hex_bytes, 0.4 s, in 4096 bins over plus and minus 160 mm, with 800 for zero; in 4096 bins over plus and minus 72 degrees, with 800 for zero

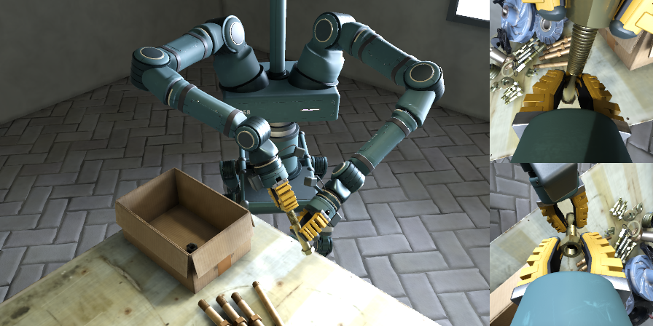R 81 737 887, 40 87 -30, 31 -44 -84, 28. L 120 813 862, -67 41 -62, -42 47 78, 16. Camera 933, -2 57 82, 100 3 0

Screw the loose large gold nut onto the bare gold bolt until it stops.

7FC80780380380B81B7C2800800801800800800EB1
